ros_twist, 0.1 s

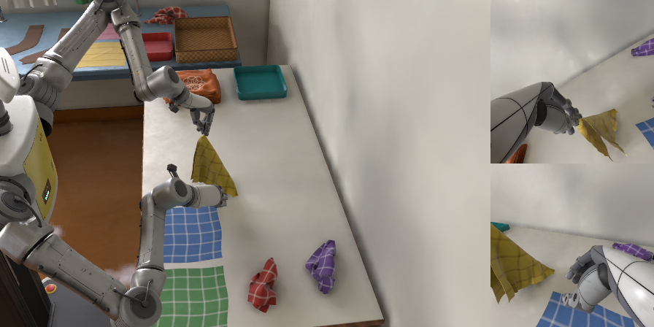R 585 40 110, 0 54 -84, 100 1 1, 28, tips 15 29 134, 25 73 135, 7 73 135, -11 73 132. L 584 230 239, 0 0 -100, -98 -22 0, 0, tips 19 -53 133, 29 -59 137, 5 -40 129, -11 -51 131. Base. Camera 537 -1078 1288, 11 73 -68, 99 -13 2

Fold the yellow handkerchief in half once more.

right_twist: {linear: {x: -0.055, y: 0.065, z: -0.005}, angular: {x: 0.20, y: -0.01, z: -0.43}}
right_gripper: {position: 0.028}
right_thumb: {thumb_x: 0.000, thumb_y: 0.000, thumb_z: 0.000}
right_index: {index_x: 0.000, index_y: 0.000, index_z: 0.000}
right_middle: {middle_x: 0.000, middle_y: 0.000, middle_z: 0.000}
right_ring: {ring_x: 0.000, ring_y: 0.000, ring_z: 0.000}
left_twist: {linear: {x: 0.000, y: 0.000, z: 0.000}, angular: {x: 0.00, y: 0.00, z: 0.00}}
left_gripper: {position: 0.000}
left_thumb: {thumb_x: 0.000, thumb_y: 0.000, thumb_z: 0.000}
left_index: {index_x: 0.000, index_y: 0.000, index_z: 0.000}
left_middle: {middle_x: 0.000, middle_y: 0.000, middle_z: 0.000}
left_ring: {ring_x: 0.000, ring_y: 0.000, ring_z: 0.000}
cmd_vel: {linear: {x: 0.000, y: 0.000}, angular: {z: 0.00}}
